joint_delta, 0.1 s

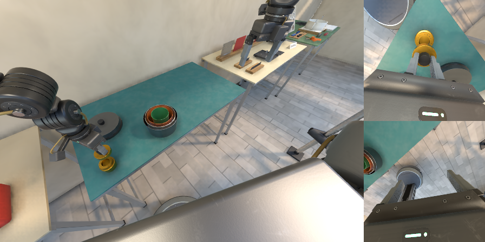R joints -26 147 26 92 -72 48 127, 493 -431 348, 0 0 -100, 0 -100 0, 110. L joints 113 33 -113 129 -71 9 144, 423 224 114, 0 0 -100, 63 78 0, 28. Torso joints 688. Base. Camera 123 -23 559, 61 -18 -77, -29 -96 0

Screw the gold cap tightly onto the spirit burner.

R501499500501500500500500 L493498501510504488523472 B500500500
